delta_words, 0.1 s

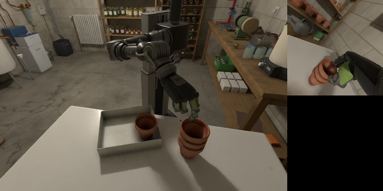R 129 314 324, 12 98 -18, 53 -22 -82, 40, tips 16 22 113, 26 78 114, 7 78 115, -12 46 63, -26 44 58. Camera 496, -2 61 80, 100 3 0

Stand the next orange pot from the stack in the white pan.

R right 4 near 1 cw 1 open 1t500500500i500500500m500500500r500500500l500500500
